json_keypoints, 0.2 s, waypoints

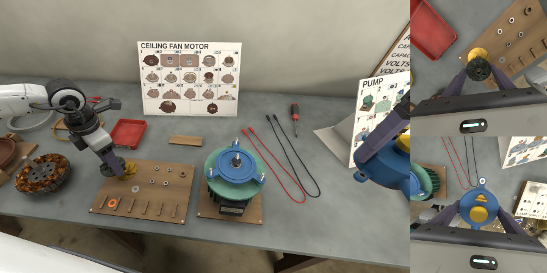R 451 -286 261, 0 0 -100, 15 -99 0, 108. L 382 387 72, -1 0 -100, -43 -90 0, 75. Base. Head 15 48. Camera 147 20 560, 65 18 -74, 26 -97 0
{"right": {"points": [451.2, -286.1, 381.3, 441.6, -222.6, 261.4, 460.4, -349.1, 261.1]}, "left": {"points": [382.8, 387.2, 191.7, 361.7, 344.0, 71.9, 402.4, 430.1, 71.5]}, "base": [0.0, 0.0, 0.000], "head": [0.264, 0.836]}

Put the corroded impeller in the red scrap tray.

{"right": {"points": [451.1, -286.3, 384.9, 441.9, -227.7, 265.2, 459.2, -344.0, 264.7]}, "left": {"points": [482.1, 429.3, 192.7, 446.7, 406.7, 72.5, 519.0, 451.9, 72.9]}, "base": [-0.1, 0.0, 0.000], "head": [0.266, 0.835]}
